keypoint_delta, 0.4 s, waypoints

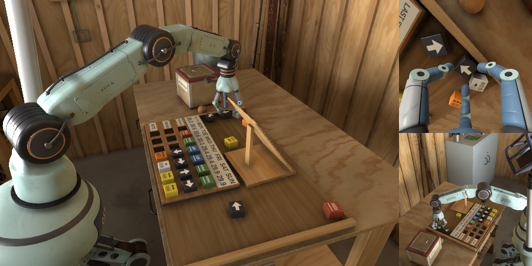R 94 531 1033, 0 100 1, 85 0 53, 52, tips 0 -34 146, 30 17 146, -29 17 147. Base. Camera 586, -2 53 85, 100 4 0

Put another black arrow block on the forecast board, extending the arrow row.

R500515500508499504491499496t500504500i496498500m504497500 B500500500
